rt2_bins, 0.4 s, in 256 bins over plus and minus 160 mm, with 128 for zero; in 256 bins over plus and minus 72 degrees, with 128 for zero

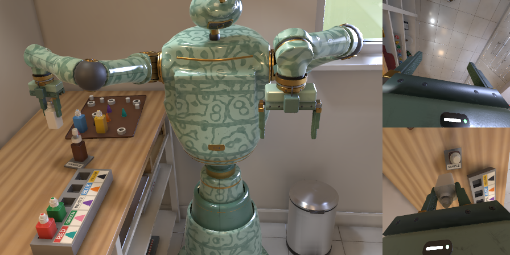R 181 -580 1109, 0 -1 -100, 16 99 -1, 41. L 534 207 1240, 0 0 -100, 0 100 0, 110. Base. Camera 1401 110 1746, -86 -14 -49, -12 99 -6

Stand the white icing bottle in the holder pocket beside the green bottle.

0 195 158 111 128 128 133 166 128 128 128 128 128 128 0 128 128 128
